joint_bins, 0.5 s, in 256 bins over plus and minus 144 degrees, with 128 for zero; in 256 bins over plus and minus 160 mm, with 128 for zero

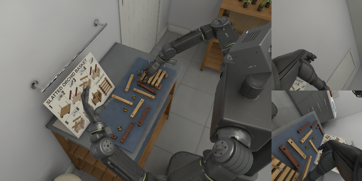R joints 58 79 -84 108 84 -28 -56, 477 -329 168, 39 -21 -89, 30 95 -9, 60, tips 13 -11 103, 13 88 104, 5 37 63, -8 34 55, -18 33 50. L joints 33 22 -6 100 104 -45 29, 567 116 510, -7 -99 15, -95 2 -30, 81, tips 13 10 103, 18 -89 104, 3 -89 105, -11 -90 102, -24 -88 86. Torso joints 804. Base. Camera 280 551 1195, 19 -57 -80, -95 -30 0

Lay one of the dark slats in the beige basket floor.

125 126 127 125 127 131 127 141 128 137 129 128 117 129 128 128 128 128 128 128 128 128 128 128 128 128 128 128 128 128 255 128 128 128 128 128 128 128 128 128 128 128 128 128 128 128 128 128 128 128
